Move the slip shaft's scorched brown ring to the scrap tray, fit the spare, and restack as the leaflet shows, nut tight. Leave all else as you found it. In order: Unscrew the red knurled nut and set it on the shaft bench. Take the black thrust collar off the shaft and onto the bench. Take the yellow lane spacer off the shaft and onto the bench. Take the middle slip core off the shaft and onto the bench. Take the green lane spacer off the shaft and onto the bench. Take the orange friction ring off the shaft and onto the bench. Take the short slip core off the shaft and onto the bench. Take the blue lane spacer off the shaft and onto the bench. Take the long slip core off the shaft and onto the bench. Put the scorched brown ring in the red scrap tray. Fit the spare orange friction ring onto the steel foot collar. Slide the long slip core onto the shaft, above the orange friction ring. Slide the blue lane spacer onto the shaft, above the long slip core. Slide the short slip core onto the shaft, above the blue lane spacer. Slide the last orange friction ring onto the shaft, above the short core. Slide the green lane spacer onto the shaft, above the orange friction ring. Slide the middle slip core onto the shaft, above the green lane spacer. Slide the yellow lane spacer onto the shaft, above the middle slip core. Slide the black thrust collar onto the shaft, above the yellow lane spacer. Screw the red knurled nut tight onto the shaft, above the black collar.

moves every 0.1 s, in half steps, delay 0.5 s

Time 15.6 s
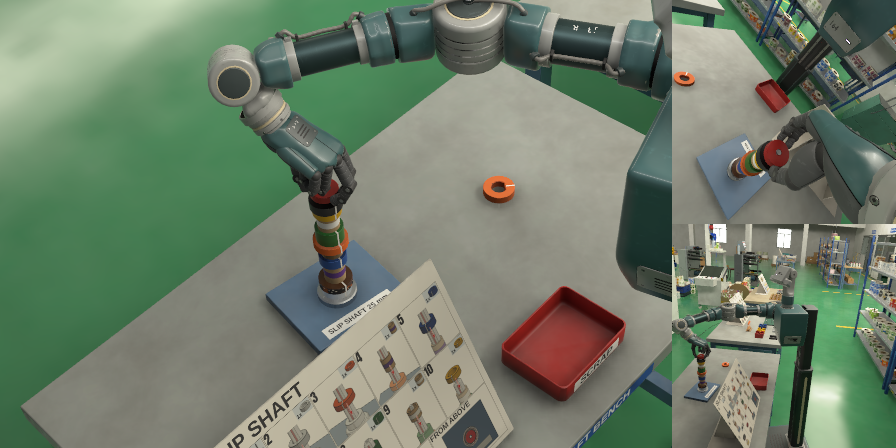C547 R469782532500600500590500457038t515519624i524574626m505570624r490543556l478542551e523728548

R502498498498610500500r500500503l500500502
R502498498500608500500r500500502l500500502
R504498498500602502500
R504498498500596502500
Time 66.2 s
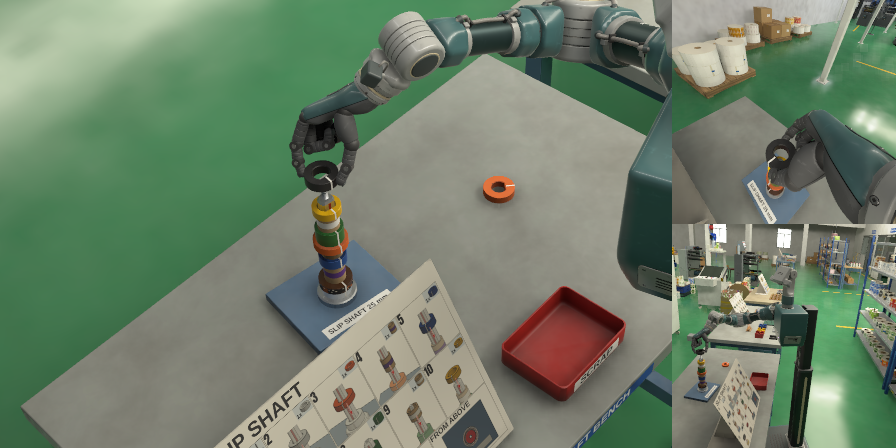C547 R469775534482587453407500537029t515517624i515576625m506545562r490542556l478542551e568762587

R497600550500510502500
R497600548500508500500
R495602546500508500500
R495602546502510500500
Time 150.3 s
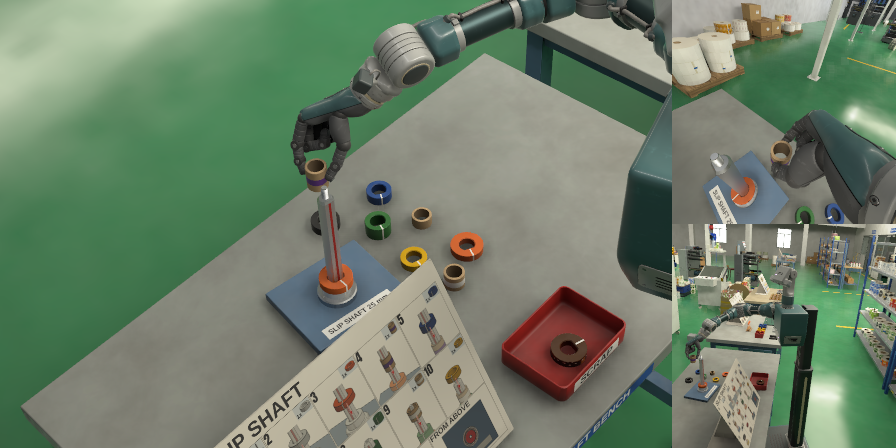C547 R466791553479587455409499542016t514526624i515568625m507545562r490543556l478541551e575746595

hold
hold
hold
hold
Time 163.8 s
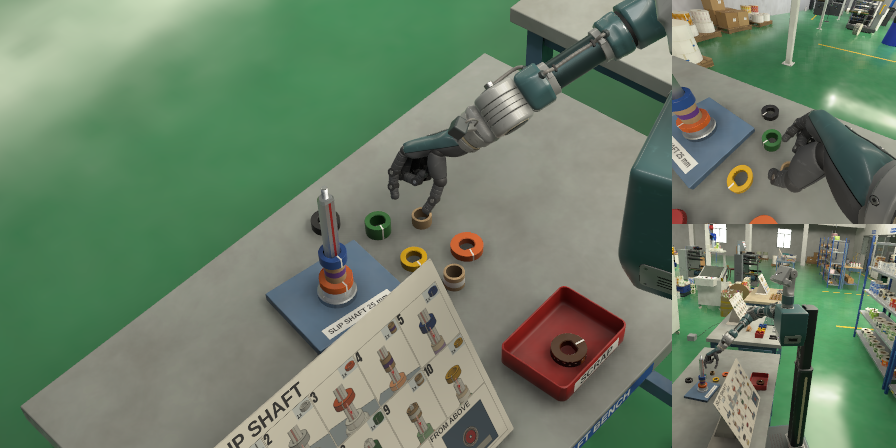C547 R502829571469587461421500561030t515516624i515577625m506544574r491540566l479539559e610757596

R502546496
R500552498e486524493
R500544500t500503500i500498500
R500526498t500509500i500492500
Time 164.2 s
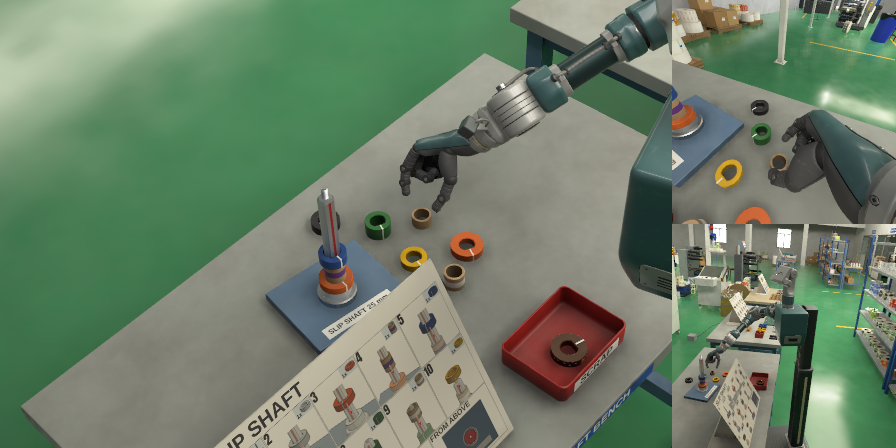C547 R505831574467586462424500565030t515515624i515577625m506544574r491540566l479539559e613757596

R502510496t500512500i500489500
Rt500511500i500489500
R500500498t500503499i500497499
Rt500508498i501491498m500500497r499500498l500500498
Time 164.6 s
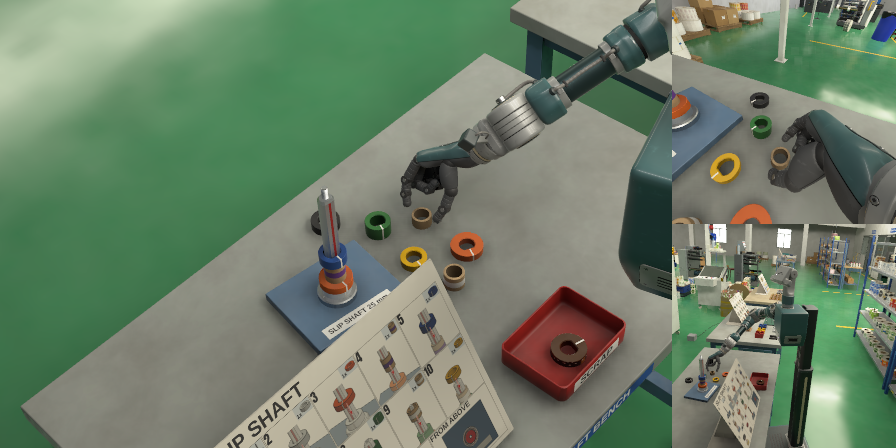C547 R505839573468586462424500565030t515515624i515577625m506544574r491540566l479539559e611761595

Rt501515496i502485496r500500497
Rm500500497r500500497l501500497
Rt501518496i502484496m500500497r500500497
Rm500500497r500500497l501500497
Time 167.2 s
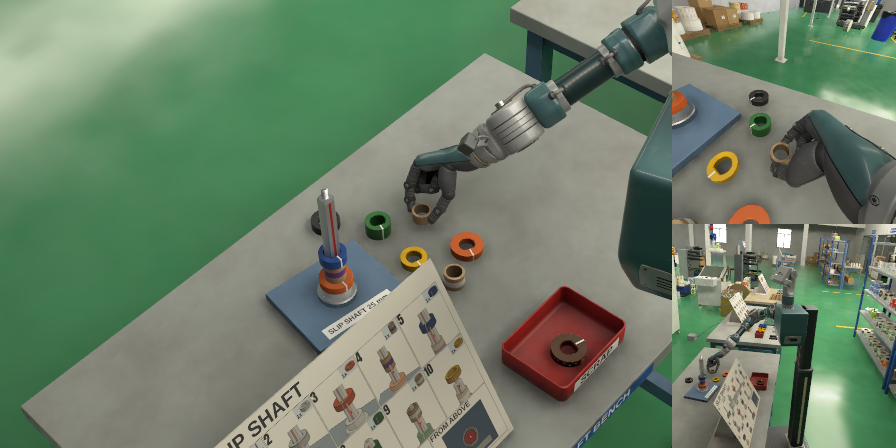C547 R505838574467586462424500565016t515526624i515568625m507545562r490543556l478542551e611761595

R449408455500486500500e449472507
R451408453500484500500e448472505
R451408455500484500500t500517495e446470503
R449408455500484500500e442468500
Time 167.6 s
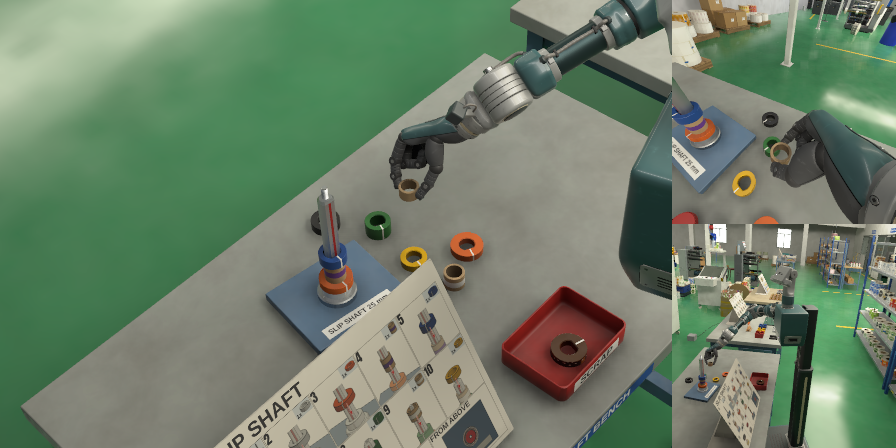C547 R499818568470587460420500560016t515526624i515568625m507545562r490543556l478542551e608753598

R449408455500484500500e436468496
R455416457500486500500e442468494
R464432466500490502500
R477456477500494502500
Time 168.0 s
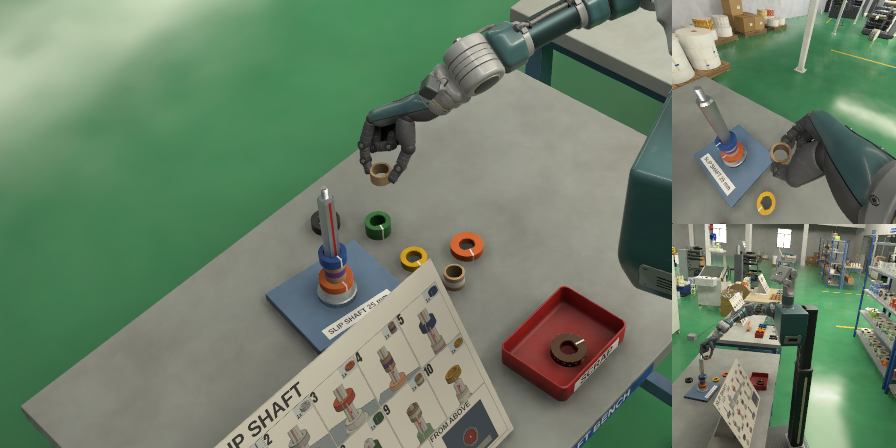C547 R488799559475587457414500551016t515526624i515568625m507545562r490543556l478542551e597747599

R491480487
R498494496
hold
hold
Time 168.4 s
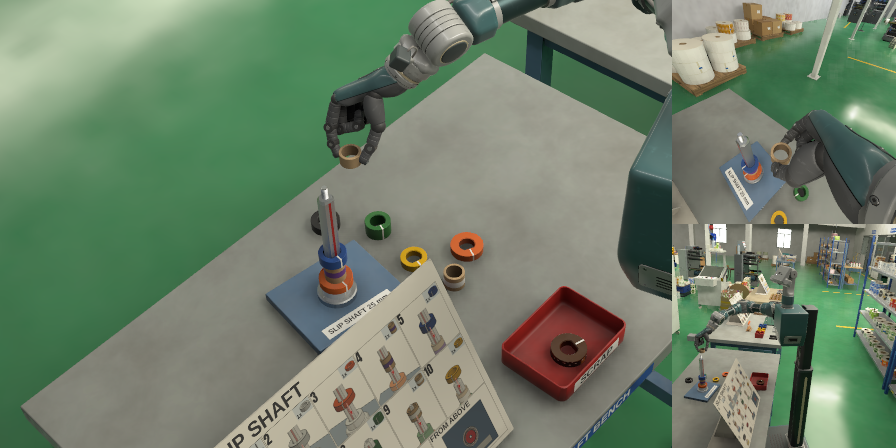C547 R478780550480587454409501541016t515526624i515568625m507545562r490543556l478542551e584740599

R488500467
R476504438
R470512430
R475522444502500500500
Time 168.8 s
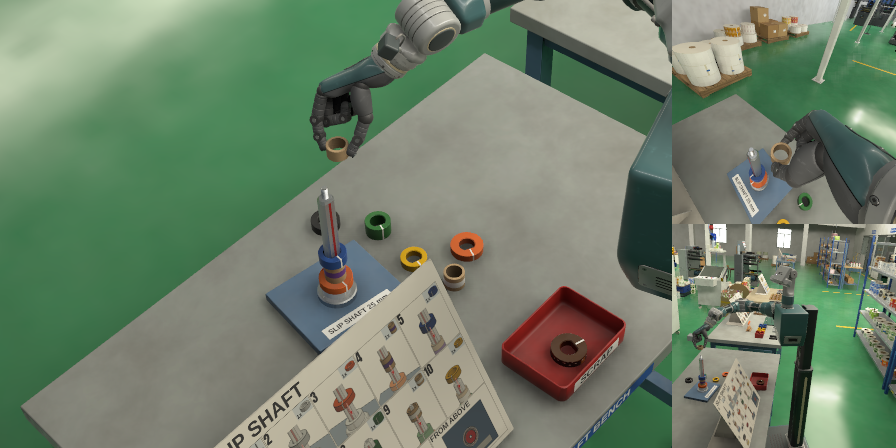C547 R475775547481587454408500538016t515526624i515568625m507545562r490543556l478542551e580738598

R488534467
R499546488e492518494
R504548496
R502550498
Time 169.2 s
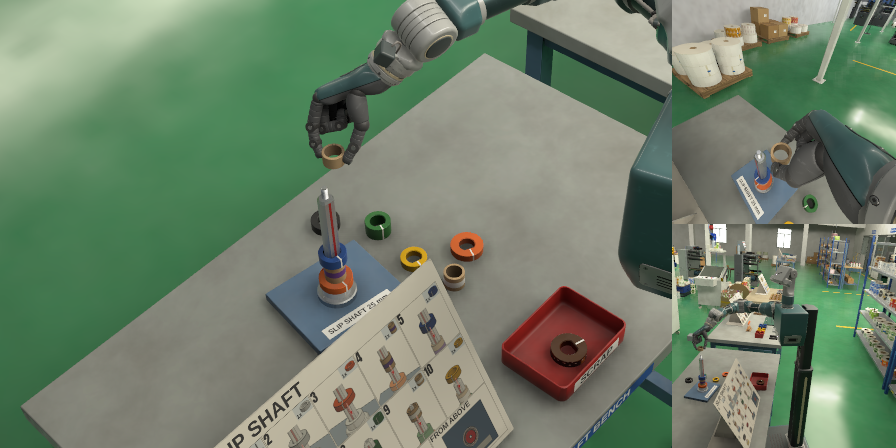C547 R472775541481586453408500538016t515526624i515568625m507545562r490543556l478542551e575739597

R502568496
R500588496
R502598498
R502594498500500500500t500513497i502488497e503542488
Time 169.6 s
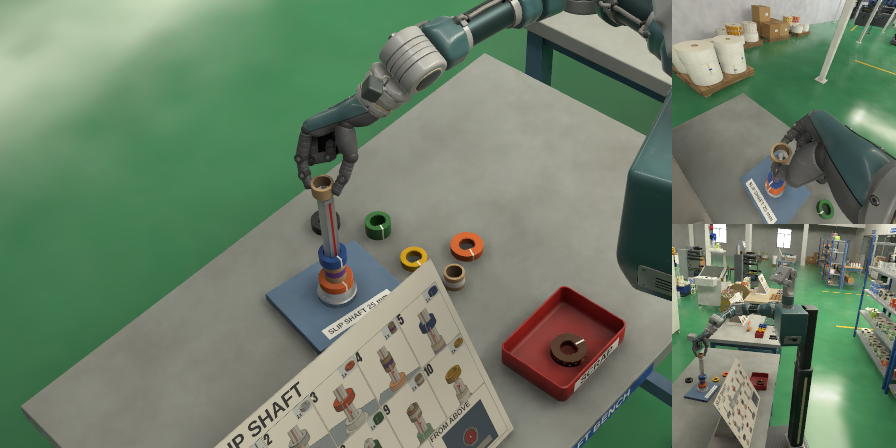C547 R469782534481587454407500538016t515526624i515568625m507545562r490543556l478542551e569743594

R502574496t500504499i501496499
R502548496t500499500i500501500
R502524496t500499500i500501500
Rt500498500i500501500
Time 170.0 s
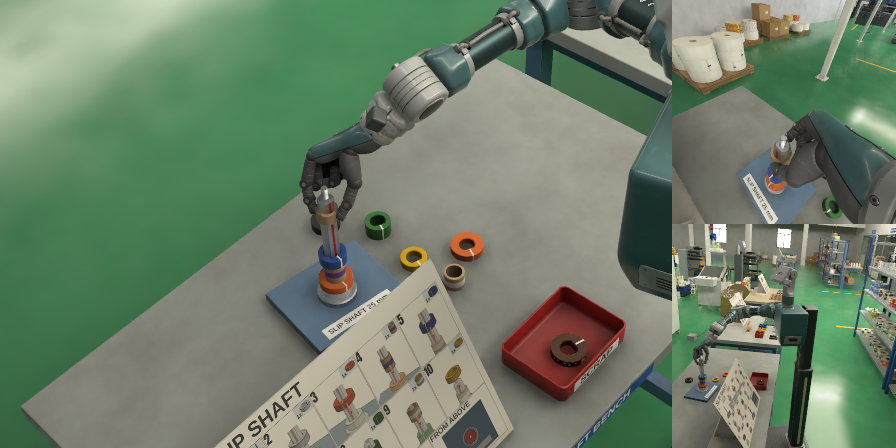C547 R469796534481587454407500538016t515526624i515568625m507545562r490543556l478542551e570750592

Rt500498500i500502500
Rt500494500i500505500m500499502r500499501l500499501
Rt501493500i500507500m500499506r500499502
Rr500498506l501498505
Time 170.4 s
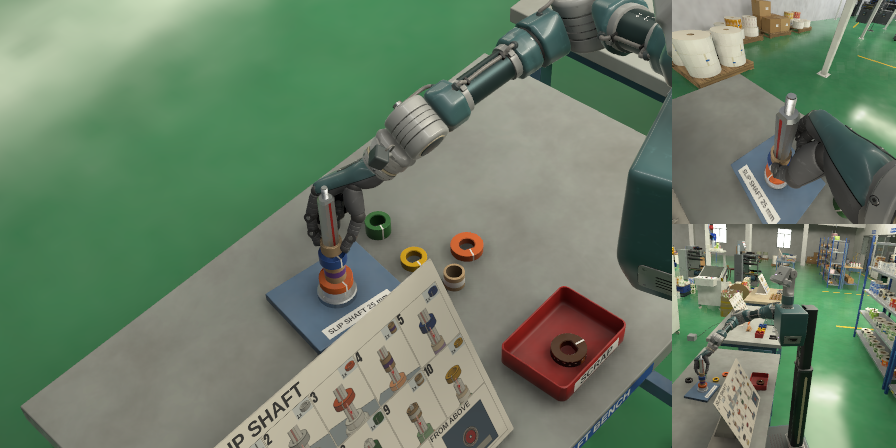C547 R469813534481587454407500538018t514524624i515569625m507545562r490543556l478542551e570758590

Rt500497500m500500506r500499504l501499503
R502498500t500499500m500500506r500499506l501499505
R511492519r500499505l500499504
R521488541t500498500i500502500m500500503r500498503l500499504
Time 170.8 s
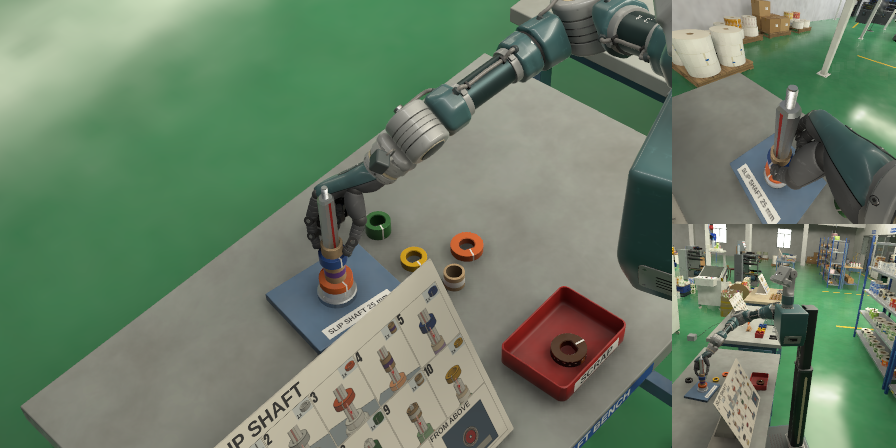C547 R469814534481587454407500538022t514521624i515572625m507545563r490543556l478542551e571758590

R543494555500502500500t500493500i500507500r500500502
R561504554500506500500t500490500i500510500
R578518541500510500500e579496521
R587532526500512500500t500496500e583506513
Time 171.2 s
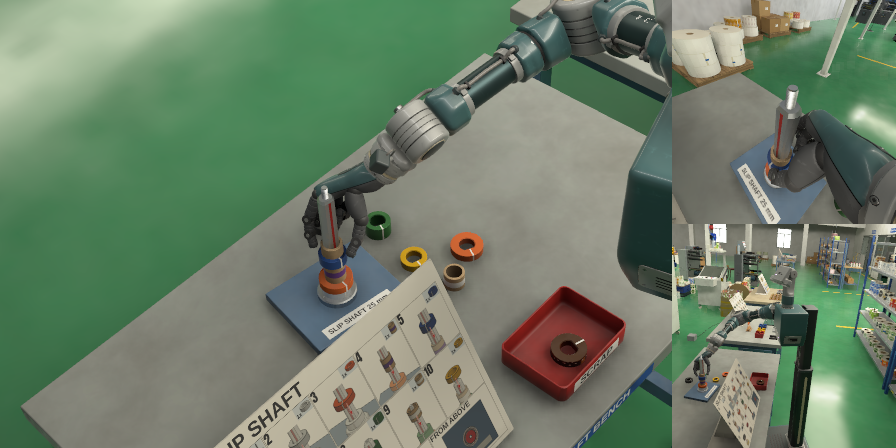C547 R469814534481587454407500538030t515516624i515578625m507544570r490541561l479540555e571758590

R589540518500512500500e586510507
R591540518500514500500e586508503
R591540518500514500500
R591542518500514500500
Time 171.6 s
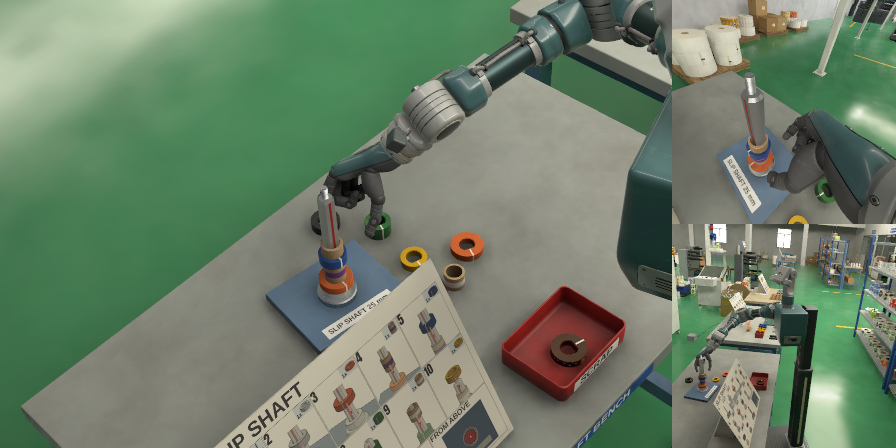C547 R477813545480587455408500540039t515510624i515584625m507544574r490540566l478539559e582756595

R591540518500512500500
R589540518500512500500
R575532515500512500500
R558524510500508500500
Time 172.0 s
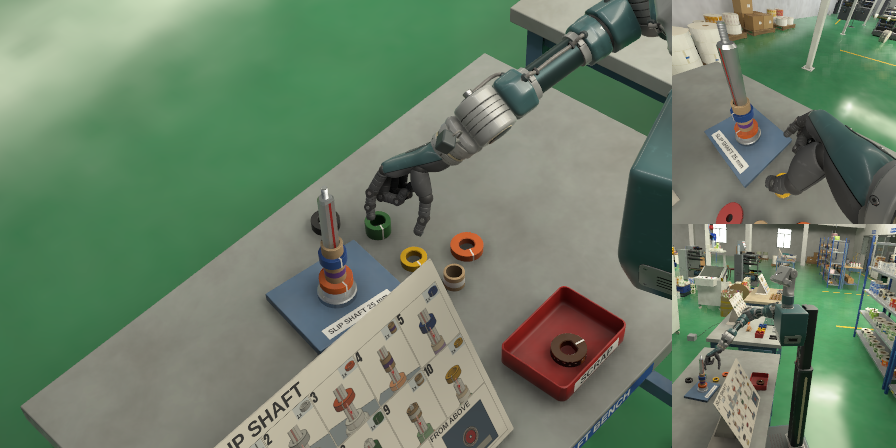C547 R496820550476587457413500548045t515506624i515588625m507544574r490541566l478539560e600757597

R532514506500504498500
hold
hold
hold
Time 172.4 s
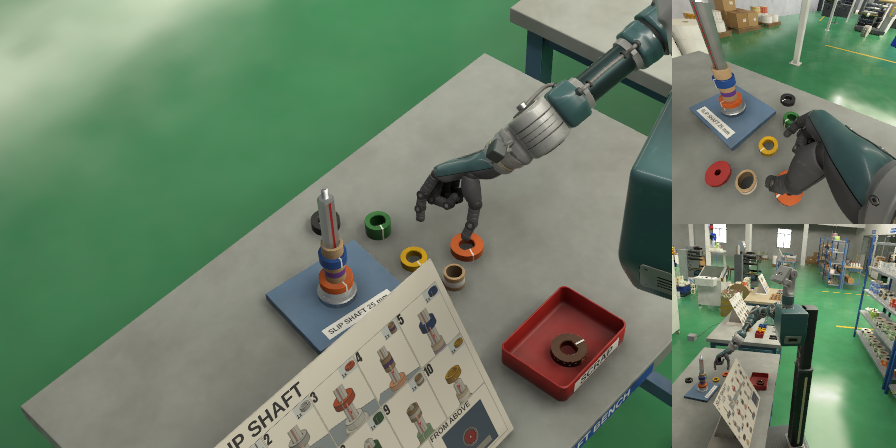C547 R512828554472587459417499556045t515506624i515588625m507544574r490541566l478539560e617757595

R500522498
R500544498
R500548496
R500538498t500503500i500497500
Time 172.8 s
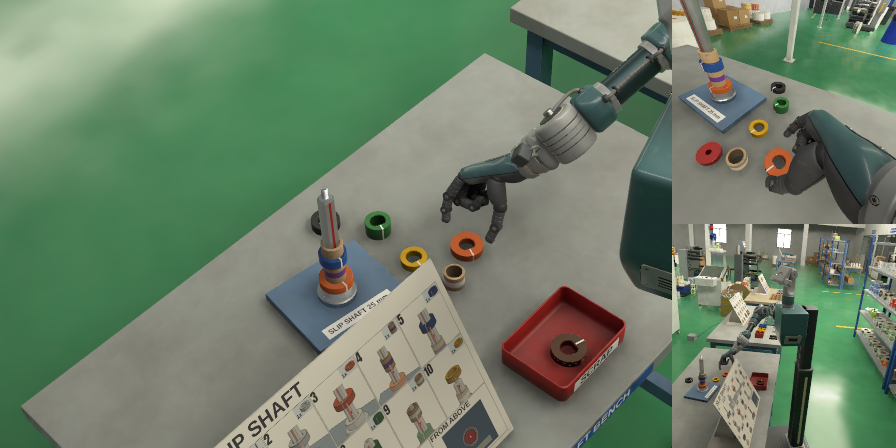C547 R523832557470587460420500560045t515506624i515588625m507544574r490541566l478539560e623756595

R500524496t500509500i500491500
R500512498t500512500i500488500
R500502498t500511500i500490500
Rt500503500i500496500
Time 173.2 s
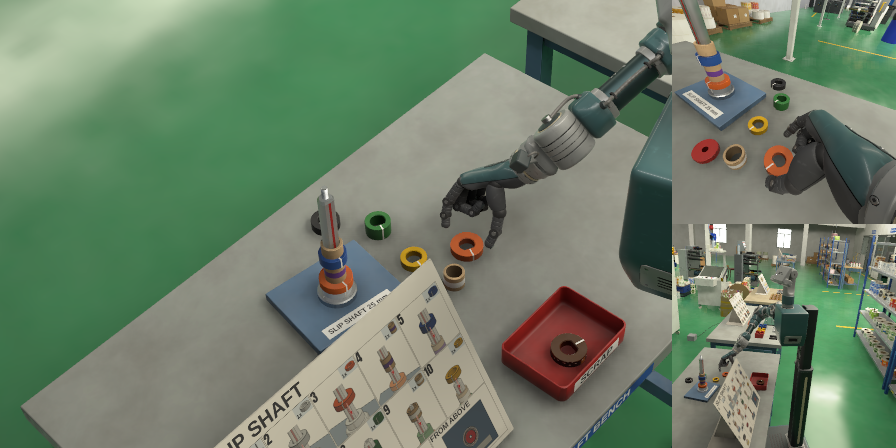C547 R522837557471587460420500560045t515506624i515588625m507544574r490541566l478539560e622758594

Rt500508499i501491499m500500497r500500497l500501498
Rt501515498i502484498l501500497
Ri502484497m500500497r500500497l501501497
Rt501518497i502481497m500500497r500500497l501501498
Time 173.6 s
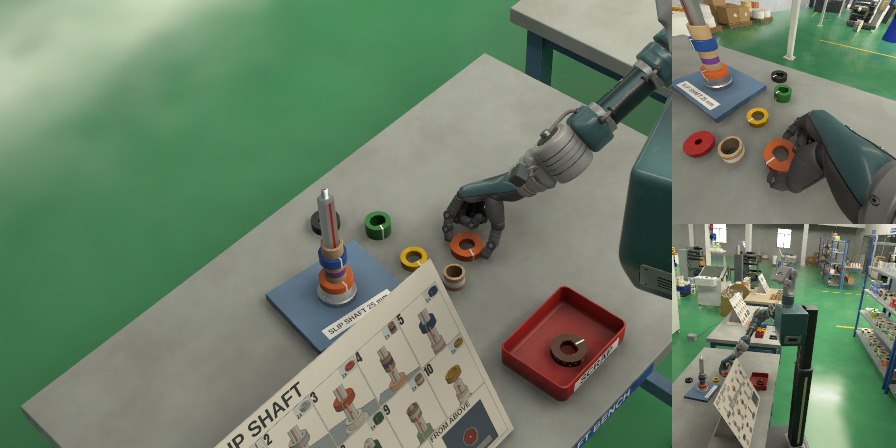C547 R522843557471587460420500560034t515513624i515580625m507544574r490541566l478539560e621762593

Rt501519497m500500497l501500498
Rm500500497r500500497l500500498
Rm500500497l500500498
Rm500500497r499500497l500500498
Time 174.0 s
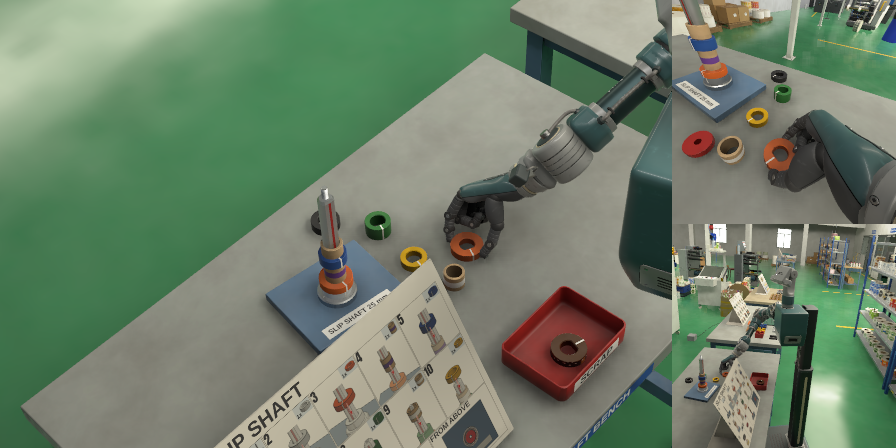C547 R522843557471587460420500560031t515515625i515578625m507544571r490541563l479539557e621762593

hold
Rm500500497r500501498l500501498
R500498498
R500488498e500490504
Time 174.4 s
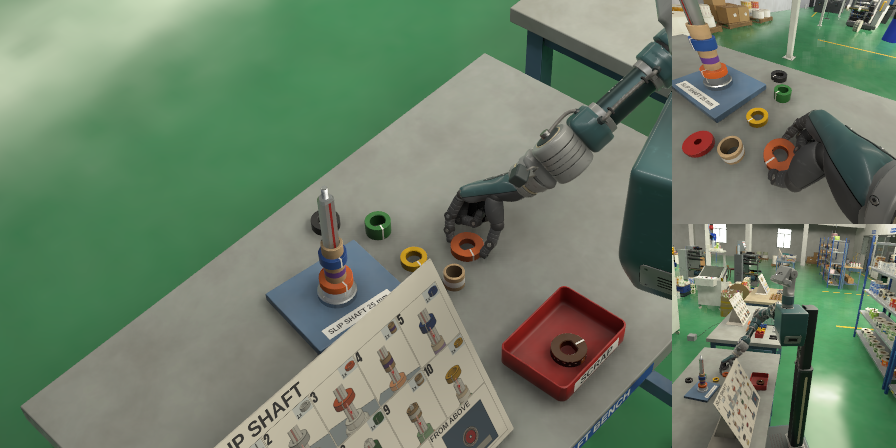C547 R522843557471587460420500560031t515515625i515577626m507544568r491540561l479540555e621762593

R500474498m500501499r499501499l500501499e501480508
R494448498e503468512
R486424495e503460514
R468412492500494500500r500501499e489462515
R451412489500488500500e473468516
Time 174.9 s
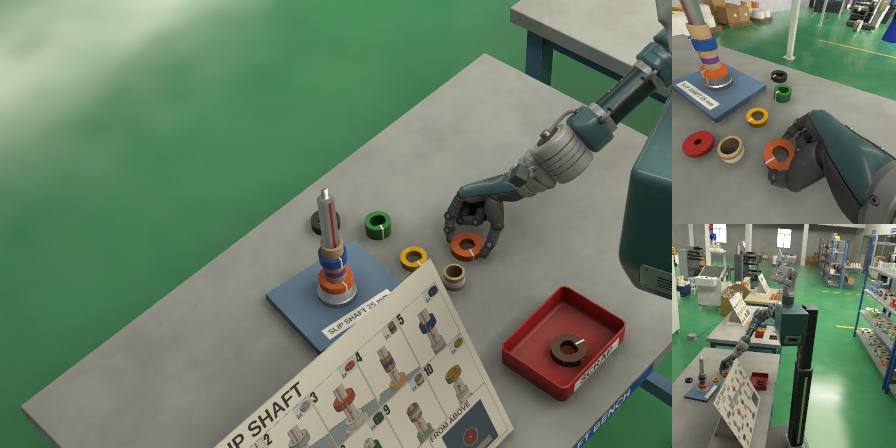C547 R522843557471587460420500560031t515515625i515577626m507544564r490541557l479541552e621762593

R435416486500486500500
R431420486500486500500
R431420486500486500500
R431420486500486502500
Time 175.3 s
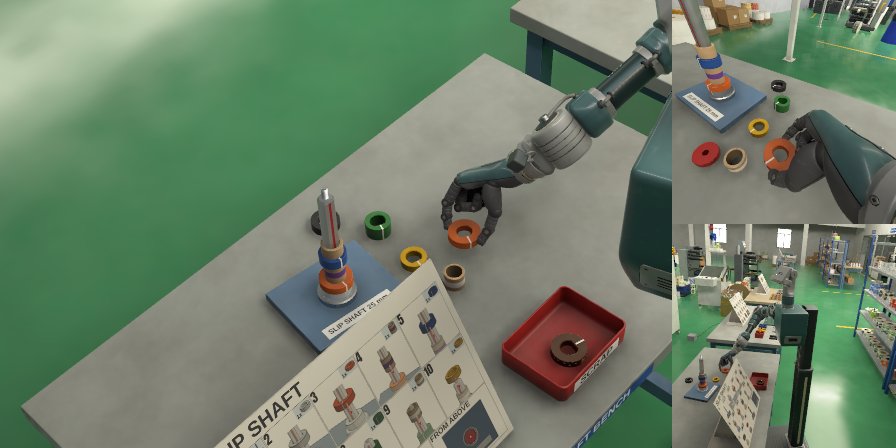C547 R521833557470587460420500560031t515515625i515577626m507545563r490542556l478542551e621756595

R431420484500486502500
R431420484500486500500
R431420486500486500500e432468504
R431420486500486500500
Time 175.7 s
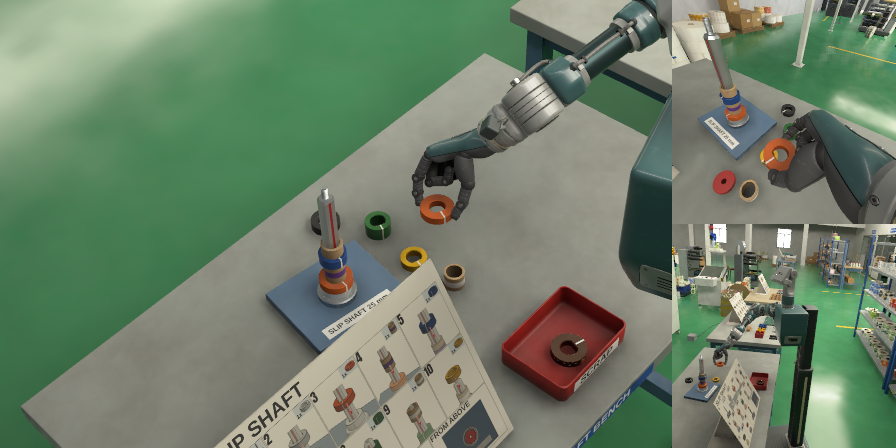C547 R508815554474587458415500552031t515515625i515577626m507545563r490543556l478542551e613752598

R431420486500486500500
R433422484500486500500
R443434486500490502500
R459450489502492502500
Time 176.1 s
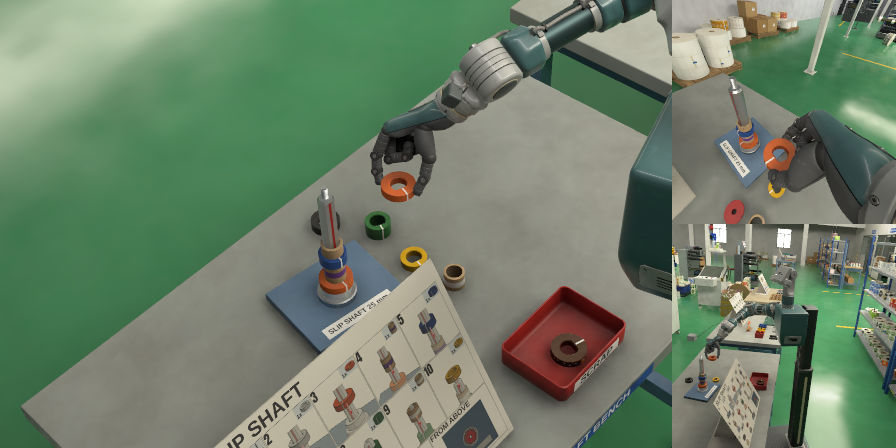C547 R494798551478587455410500543031t515515625i515577626m507545563r490543556l478542551e600748599

R478472493
hold
hold
hold
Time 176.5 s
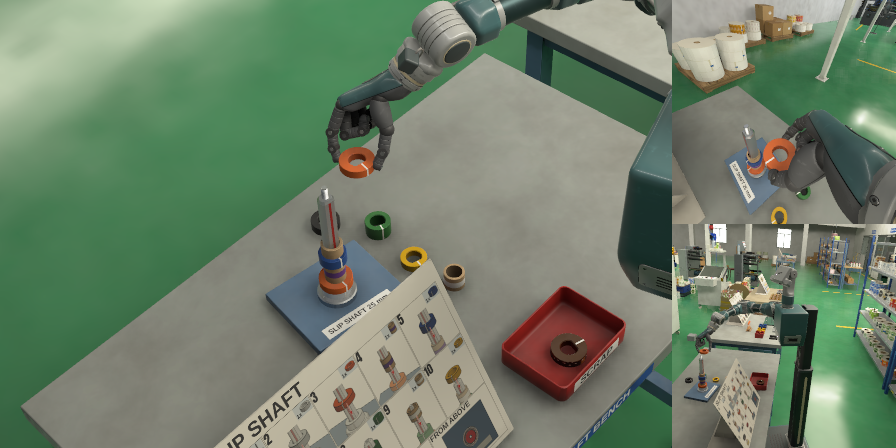C547 R479782549484587453406501533031t515515625i515577626m507545563r490543556l478542551e585741599

R492500469
R482502443
R478508430e455502485
R482518441
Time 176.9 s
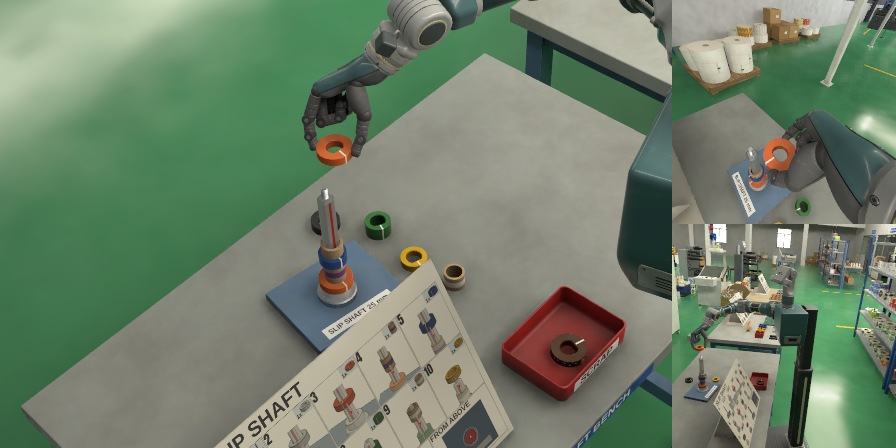C547 R473775547485587453405500530031t515515625i515577626m507545563r490543556l478542551e579739598

R492532463500498500500t502519497
R499546484
R502546496
R500540498
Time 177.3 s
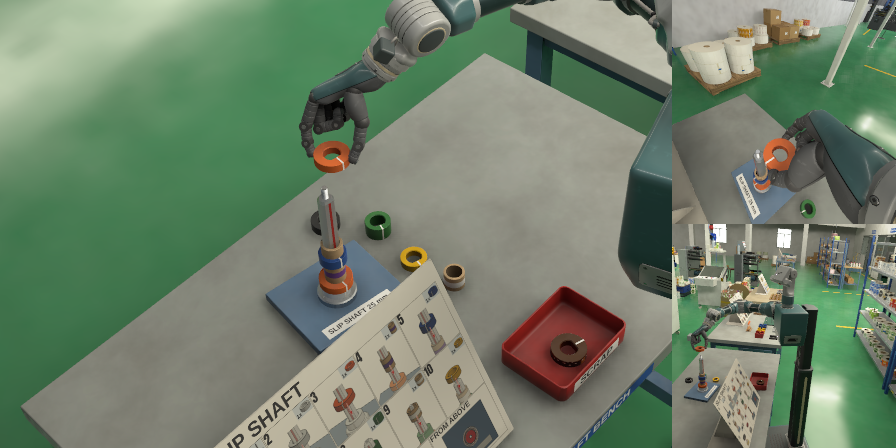C547 R472775542485587453405500530031t515515625i515577626m507545563r490543556l478542551e575740596

R500552496
R500572496
R502586496e503536492
R502586498t501514498i501486498
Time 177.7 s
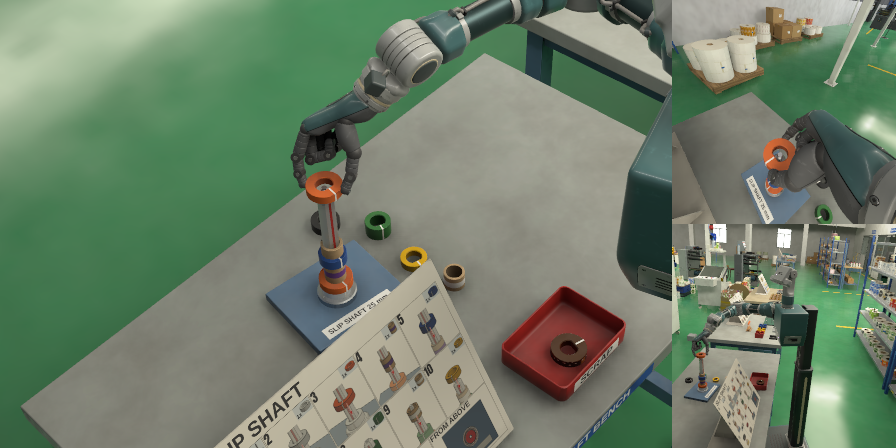C547 R469782534485587453404500529031t515515625i515577626m507545563r490543556l478542551e570743594

R502566498t500505500i500495500
R502544496t500499500i500501500
R502520496t500499500i500501500
Rt500498500i500501500
